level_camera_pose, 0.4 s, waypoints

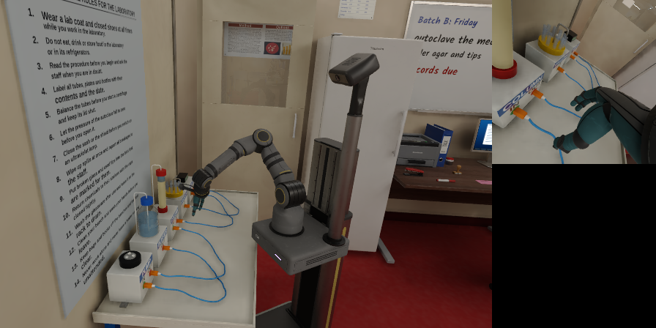R -187 668 1226, -23 97 -8, 15 12 98, 60, tips 12 3 104, 20 76 105, 6 76 105. Base. Camera 813, 2 34 94, 100 -5 0
R453667556477597492515512598060t500500500i500500500m500500500 B500500500

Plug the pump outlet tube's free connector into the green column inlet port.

R455666556479597491516512598060
